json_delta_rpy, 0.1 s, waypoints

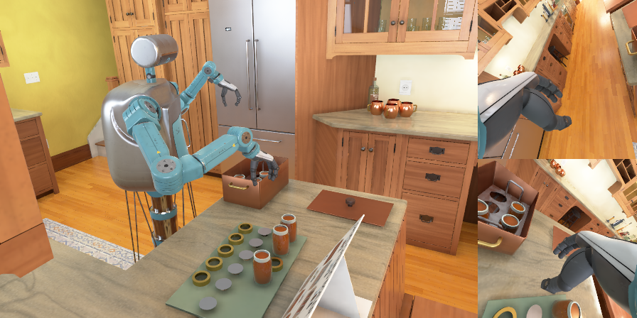R 460 -247 183, 0 0 -100, 83 56 0, 60, tips 15 9 124, 24 84 125, 7 85 126. L 326 474 323, 0 0 -100, -99 -15 0, 44, tips 15 -18 124, 24 -76 125, 6 -76 126. Base. Camera 408 -1462 735, -3 93 -36, 100 1 -5

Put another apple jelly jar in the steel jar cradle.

{"right": {"position": {"x": -6.8, "y": -100.5, "z": -0.8}, "rotation": {"roll": 0.3, "pitch": 0.3, "yaw": 2.3}, "thumb": {"thumb_x": 0.0, "thumb_y": -0.3, "thumb_z": 0.0}, "index": {"index_x": 0.0, "index_y": 0.2, "index_z": 0.0}, "middle": {"middle_x": 0.0, "middle_y": 0.1, "middle_z": 0.0}}, "left": {"position": {"x": 0.2, "y": 0.1, "z": -0.4}, "rotation": {"roll": 0.1, "pitch": 0.0, "yaw": -0.1}, "grip": 0.46, "thumb": {"thumb_x": 0.1, "thumb_y": 0.2, "thumb_z": 0.0}, "index": {"index_x": 0.0, "index_y": -0.1, "index_z": 0.0}}, "base": {"forward": -0.1, "left": 0.0, "turn_left": 0.0}}
